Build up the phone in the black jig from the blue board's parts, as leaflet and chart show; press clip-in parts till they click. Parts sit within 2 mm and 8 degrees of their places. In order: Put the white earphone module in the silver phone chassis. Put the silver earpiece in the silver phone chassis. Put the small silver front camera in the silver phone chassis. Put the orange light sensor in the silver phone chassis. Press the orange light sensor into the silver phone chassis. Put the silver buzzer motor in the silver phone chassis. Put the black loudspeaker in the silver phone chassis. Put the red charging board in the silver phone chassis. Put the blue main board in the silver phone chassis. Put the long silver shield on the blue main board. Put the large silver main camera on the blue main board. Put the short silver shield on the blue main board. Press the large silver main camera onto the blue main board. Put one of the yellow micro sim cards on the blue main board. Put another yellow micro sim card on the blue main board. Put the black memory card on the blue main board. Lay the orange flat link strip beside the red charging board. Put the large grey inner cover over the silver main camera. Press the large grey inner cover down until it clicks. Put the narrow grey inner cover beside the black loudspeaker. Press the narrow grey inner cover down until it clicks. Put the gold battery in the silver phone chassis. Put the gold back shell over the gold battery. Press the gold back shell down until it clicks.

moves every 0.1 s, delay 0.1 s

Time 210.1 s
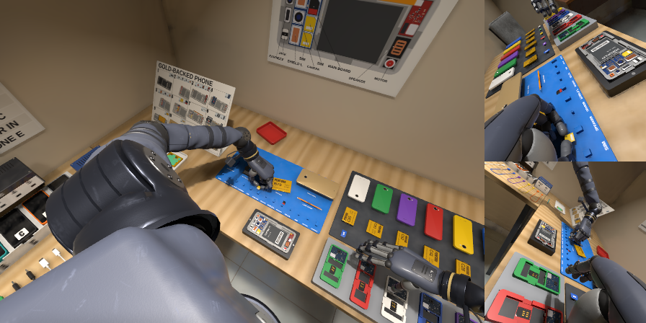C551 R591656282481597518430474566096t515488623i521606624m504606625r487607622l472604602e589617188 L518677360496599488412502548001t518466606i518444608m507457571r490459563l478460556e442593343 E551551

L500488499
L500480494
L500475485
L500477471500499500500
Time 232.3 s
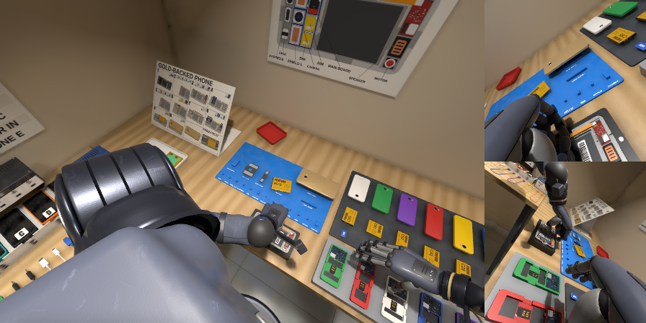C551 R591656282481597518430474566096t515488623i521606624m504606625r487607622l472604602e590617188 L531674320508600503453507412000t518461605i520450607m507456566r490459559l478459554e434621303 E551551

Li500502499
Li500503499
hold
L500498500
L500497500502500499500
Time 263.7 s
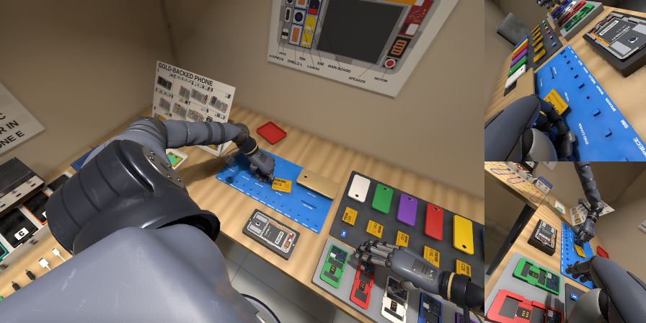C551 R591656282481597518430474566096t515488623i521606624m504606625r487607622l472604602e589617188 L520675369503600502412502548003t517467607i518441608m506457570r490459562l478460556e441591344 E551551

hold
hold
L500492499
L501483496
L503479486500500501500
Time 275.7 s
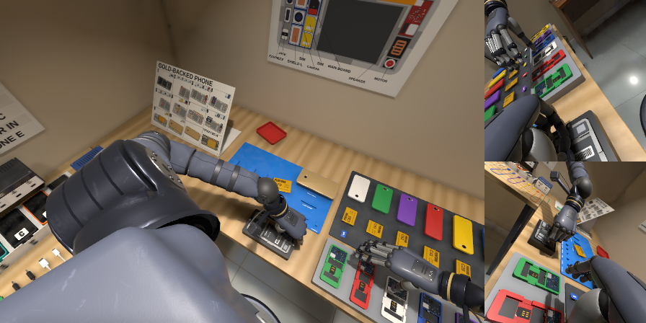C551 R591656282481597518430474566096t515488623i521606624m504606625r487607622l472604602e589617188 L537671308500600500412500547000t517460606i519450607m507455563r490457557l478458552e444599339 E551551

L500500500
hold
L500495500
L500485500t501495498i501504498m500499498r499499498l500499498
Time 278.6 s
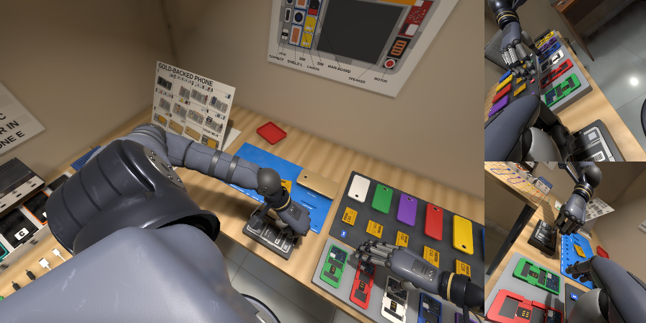C551 R591656282481597518430474566096t515488623i521606624m504606625r487607622l472604602e589617188 L537661308500600500412500547000t523455581i517452625m506457577r490461569l478462561e442595342 E551551

L490512490493496486500m500500499l500500499
L488515488492495484500
L490514490493495486500t499499500i499498501
L494510495495496489500i499498501
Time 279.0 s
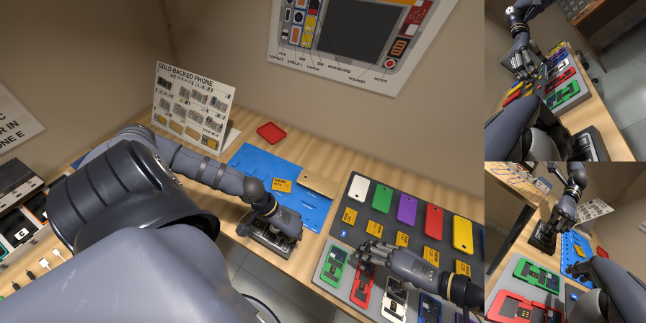C551 R591656282481597518430474566096t515488623i521606624m504606625r487607622l472604602e590617188 L535665304518598491411520542000t522457581i518454624m506456575r490460566l478462560e435593339 E551551

L499507495496498491500e507490511
L500506498496498492500e517483520
L498506502498498494500e516485517
L498505502e508493507
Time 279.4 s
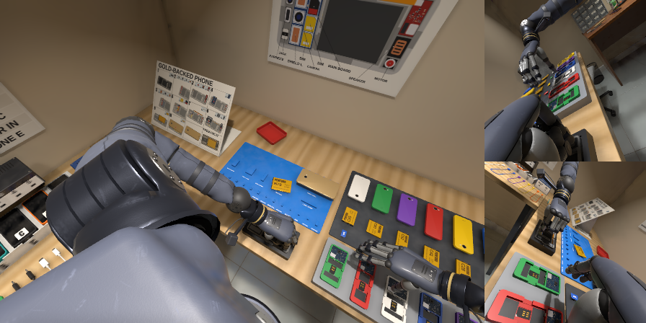C551 R591656282481597518430474566096t515488623i521606624m504606625r487607622l472604602e590617188 L534668302533594486414535536000t521456581i517453624m506456575r490460566l478462559e436588343 E551551

L499503499500499500500e503500501
L500501498e501502499
L501501499e500503499
L502501499i500499500e500503498
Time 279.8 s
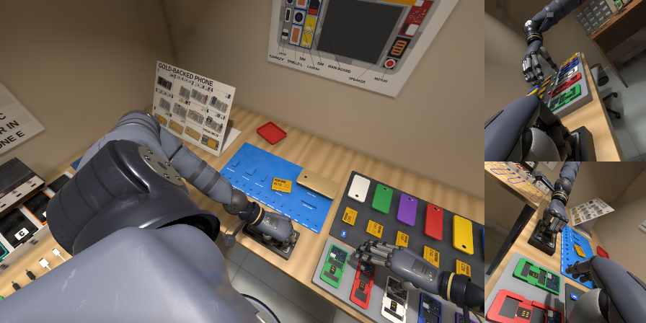C551 R591656282481597518430474566096t515488623i521606624m504606625r487607622l472604602e590617188 L534670302535593486414538534000t521456581i517453624m506456575r490460566l478462559e438587345 E551551

L502500499e499503498
L502500499i500498501e500503498
Le500503498
L502500498
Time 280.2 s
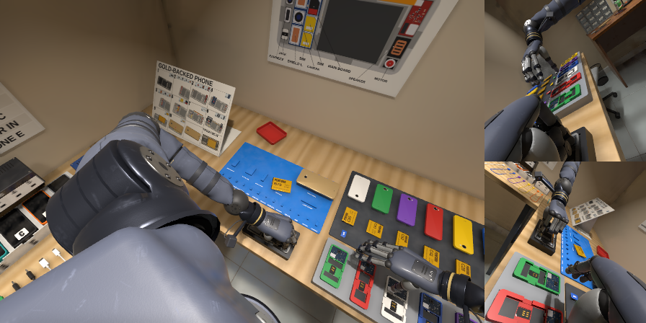C551 R591656282481597518430474566096t515488623i521606624m504606625r487607622l472604602e589617188 L534670302535593486414537534000t521456580i518454624m506456575r490460566l478462559e438588344 E551551

Li499497501
hold
L500498500
L500495500
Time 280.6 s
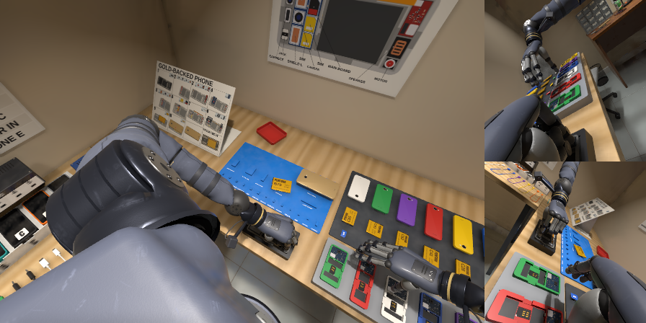C551 R591656282481597518430474566096t515488623i521606624m504606625r487607622l472604602e589617188 L535670302535593486414537534000t521456581i517452625m506456575r490460566l478462559e437589343 E551551

L500489500
L500484500i500501500
L500486500500500500500
hold
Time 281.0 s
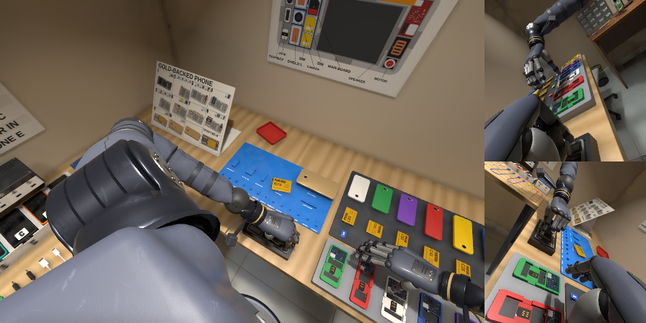C551 R591656282481597518430474566096t515488623i521606624m504606625r487607622l472604602e589617188 L535665302535593486414538535000t521456581i517451625m506456575r490460566l478462559e433590340 E551551

hold
hold
L504505506500500501500
L507509512e523490517
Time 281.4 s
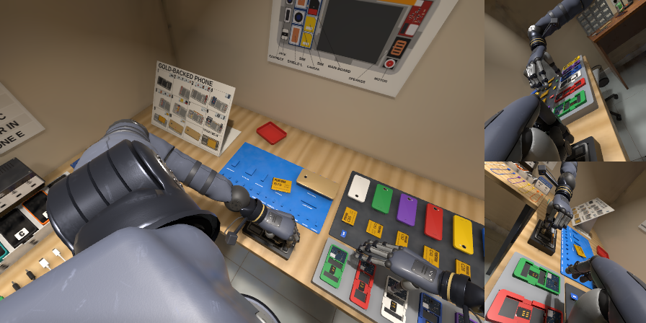C551 R591656282481597518430474566096t515488623i521606624m504606625r487607622l472604602e589617188 L535664302535593486414537534000t521456581i517452625m506456575r490460566l478462559e432590339 E551551

L508509514501500502500e528485523
L506509514e526485519
L503508508501500502500e518491512
L501506502
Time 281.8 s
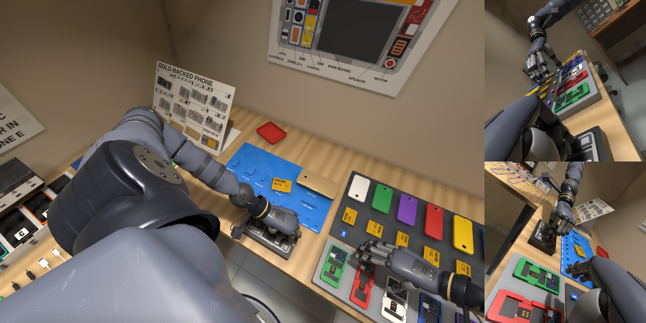C551 R591656282481597518430474566096t515488623i521606624m504606625r487607622l472604602e589617188 L537668307533594487413535535000t521456581i517452625m506456575r490460566l478462559e441585347 E551551

L500505500
L499504499
L500503500i500501500
L500503500
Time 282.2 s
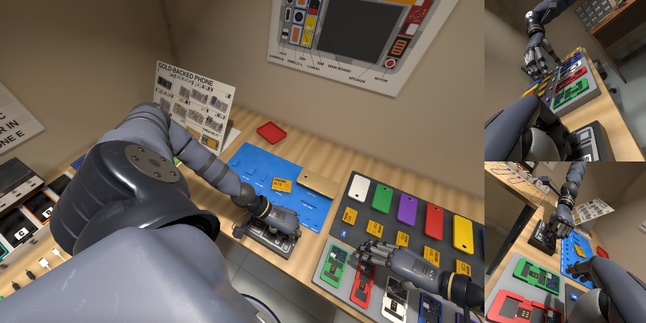C551 R591656282481597518430474566096t515488623i521606624m504606625r487607622l472604602e590617188 L538669308532594487413534535000t521456581i517451625m506456575r490460566l478462559e445584349 E551551

hold
hold
L499501500
L499497500
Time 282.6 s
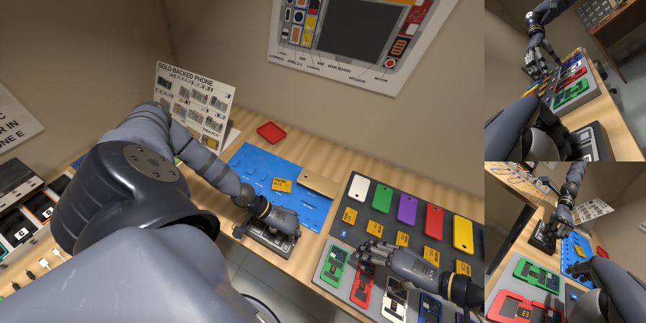C551 R591656282481597518430474566096t515488623i521606624m504606625r487607622l472604602e590617188 L538670308532594487413534535000t521456581i517453624m506456575r490460566l478462559e445584349 E551551

L500491500e490500496
L500486499e482506491
L499489499e484505491
L499495501e492503495
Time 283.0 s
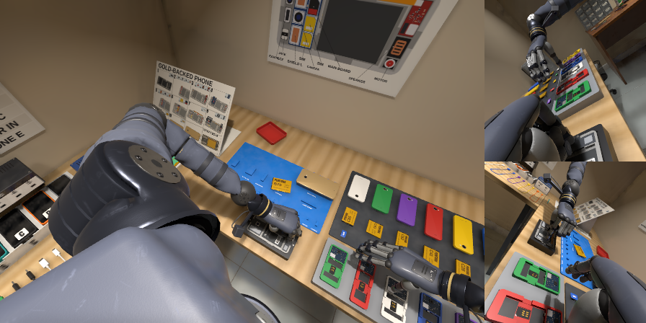C551 R591656282481597518430474566096t515488623i521606624m504606625r487607622l472604602e589617188 L538667307532594487413534535000t521456580i517453624m506456575r490460566l478462559e441585347 E551551

Le498500499
Le500500500
Le500501500
Le500500500
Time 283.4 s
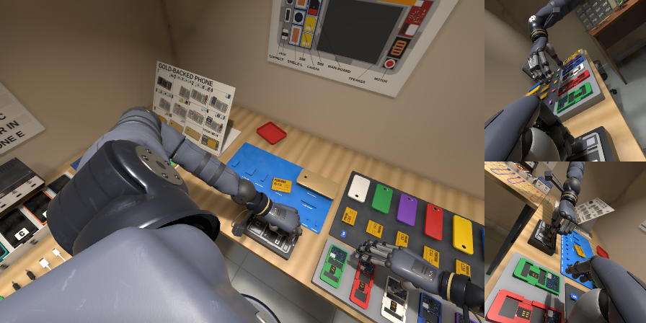C551 R591656282481597518430474566096t515488623i521606624m504606625r487607622l472604602e589617188 L538666308531594487413534535000t521456580i517453624m506456575r490460566l478462559e439586346 E551551

Le500500500
Le500500500
hold
hold
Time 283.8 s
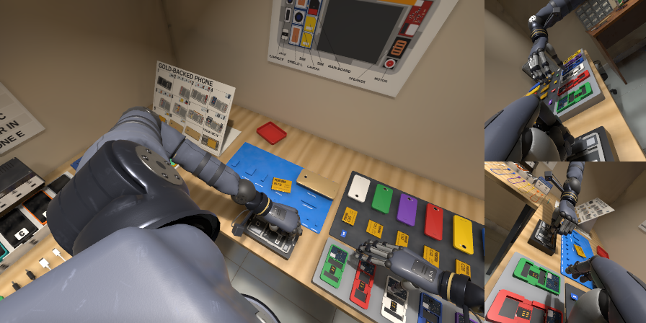C551 R591656282481597518430474566096t515488623i521606624m504606625r487607622l472604602e589617188 L538665308532594487413534535000t521456580i517453624m506456575r490460566l478462559e439586346 E551551

L500496500
L500492500
L500489500
L500489499
L500493500
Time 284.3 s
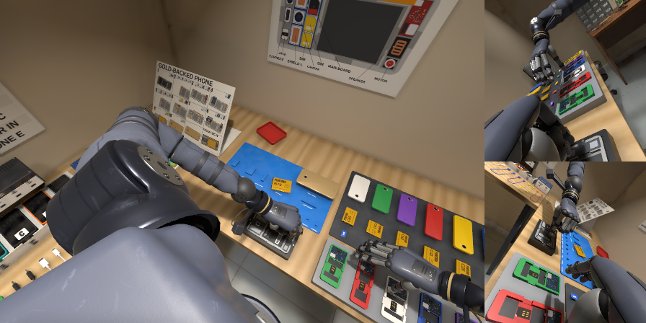C551 R591656282481597518430474566096t515488623i521606624m504606625r487607622l472604602e589617188 L538663308532594487413534535000t521456580i517453624m506456575r490460566l478462559e438585345 E551551

hold
hold
hold
Lt500500502i500496501
Lt499502516i499487503
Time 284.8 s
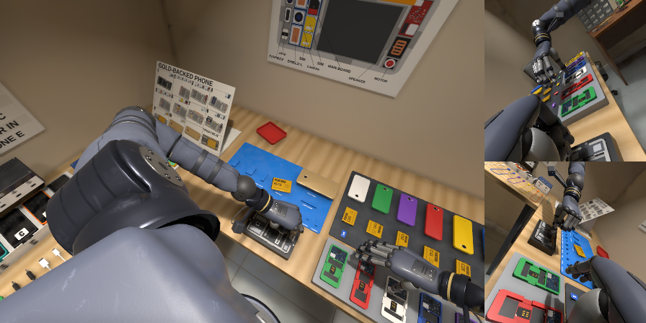C551 R591656282481597518430474566096t515488623i521606624m504606625r487607622l472604602e589617188 L538661308531594487413534535000t521456581i517453624m506456575r490460566l478462559e437585345 E551551

Lt497518537i497466504
Lt493546540i497453501
Lt496550526i499455498l501499500
Lt497536507i500472496
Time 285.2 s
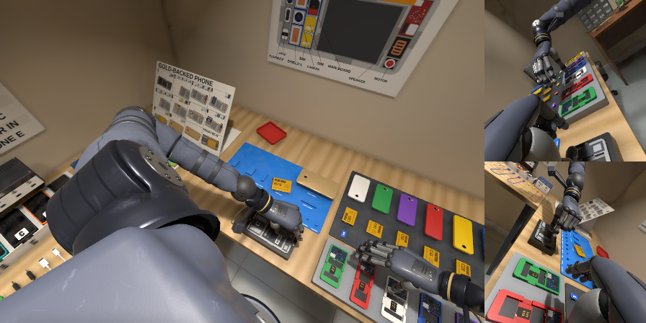C551 R591656282481597518430474566096t515488623i521606624m504606625r487607622l472604602e589617188 L538661308532594487413534535032t516484623i515418629m506456575r490460566l478462559e437585345 E551551

Lt500517498
Lt500507498i500492497
hold
hold
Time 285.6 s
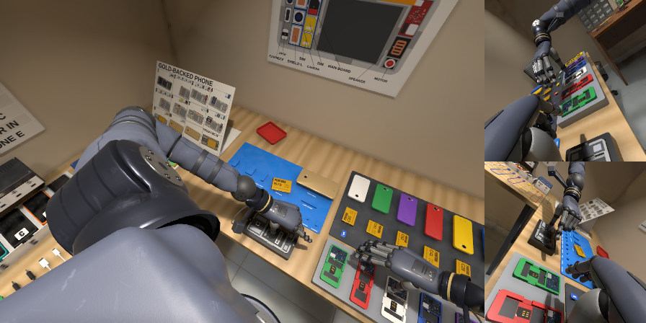C551 R591656282481597518430474566096t515488623i521606624m504606625r487607622l472604602e589617188 L538661308532594487413534535069t515511623i515398625m506456575r490460566l479461559e437585345 E551551

hold
L500499500500497500500t500491501i500504500
L500500501500493501500t500484501i500511500
L499501502500490502500t500484498
L500500504501489502500t500487491i500506498e482521475
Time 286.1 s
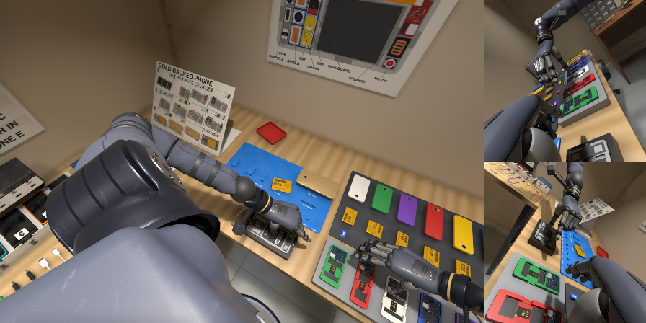C551 R591656282481597518430474566096t515488623i521606624m504606625r487607622l472604602e589617188 L538661308531594489411533531058t515503624i515404627m506456575r490460566l479461559e433588341 E551551

L500499508501486503500i500508488e483523471
L501500511501482503500t500498495i500505493e483527465
L501500514501480503500t499497494i500503492e486528462
L501500517501480504500t500498498i500499500e491526463
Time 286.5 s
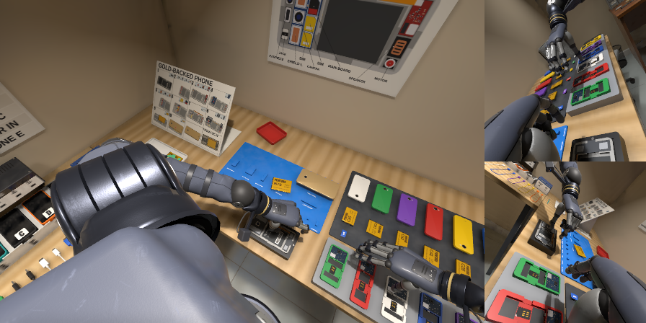C551 R591656282481597518430474566096t515488623i521606624m504606625r487607622l472604602e589617188 L538661311529595495405530512039t516490616i515417618m506456575r490460566l479461559e426598329 E551551

L500500519501481504500t500492497i501507500m500500498r500500499l500500499e496524465
L501500521500481504500t500499498i500503496m500500499r501500500l501500500
L501500523500481504500t500494498i500506498m500500499r500500499l500500499
L502500525500481503500t500489498i501511498m500500497r500500497l500500498
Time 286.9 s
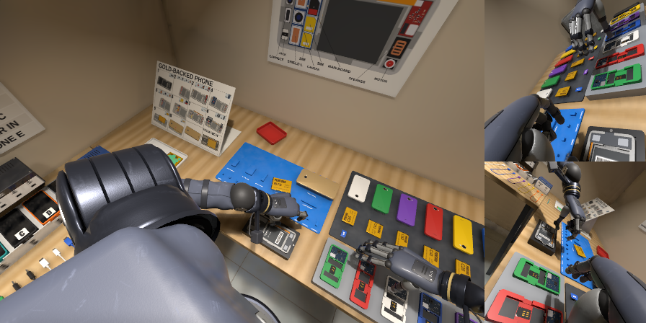C551 R591656282481597518430474566096t515488623i521606624m504606625r487607622l472604602e590617188 L538661320524597504404524484031t516485612i516421616m506456573r490460566l479461559e424608315 E551551

L502500527499481503500t501484496i502515497l500500497
L502500527499481504500t500503500i500498499m500500501r500500501l500500501
L502499528499481504500t500503501i500497499m500501500r500499500l501500500
L502499528499481503500t500511499i499489496m500500503r500500502l500500502
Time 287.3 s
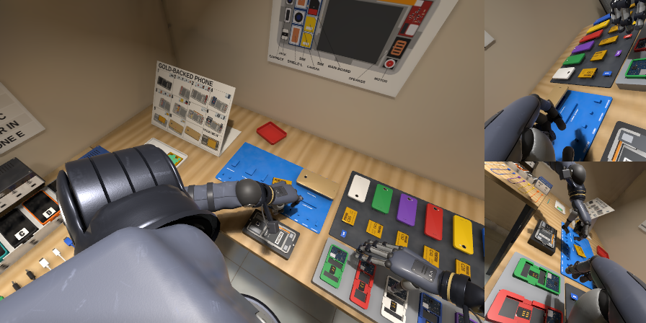C551 R591656282481597518430474566096t515488623i521606624m504606625r487607622l472604602e589617188 L538661332517598508412519457015t516474609i517432612m506456571r490460564l478461557e428616306 E551551

L502500528498481503500t500508500i499492499r500500502
L502500528498481503500r500500502
L502499527498481503500r500500501
L501500527498481503500l501500501
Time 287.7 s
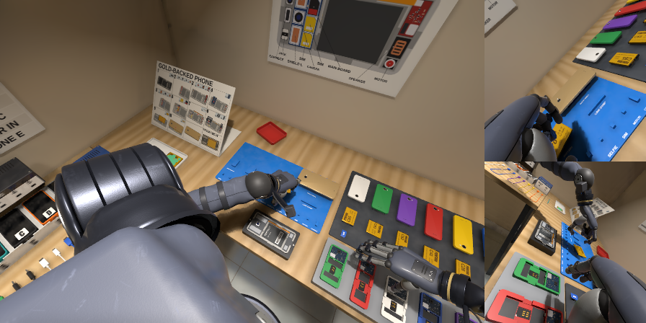C551 R591656282481597518430474566096t515488623i521606624m504606625r487607622l472604602e589617188 L538661344510599509426514434033t516486610i515419612m506456574r490460566l478461559e438623301 E551551

L501501525498481503500
L501501523498481502500t499501500
L501503520498481502500
L501504519497481502500
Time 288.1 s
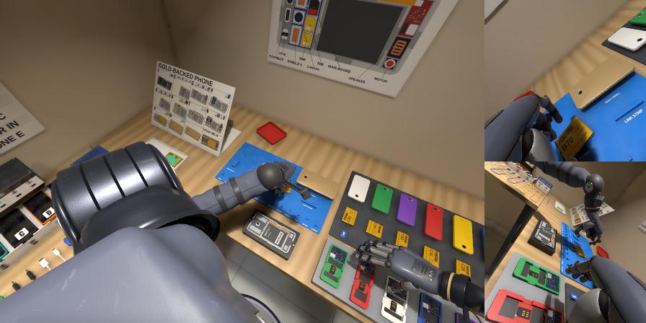C551 R591656282481597518430474566096t515488623i521606624m504606625r487607622l472604602e589617188 L538661354505600507448508415034t515487611i515419612m506456574r490460566l479461560e449628299 E551551

L501506516497481502500
L501508513498483502500
L500512509499490501500e512502501
L500514505
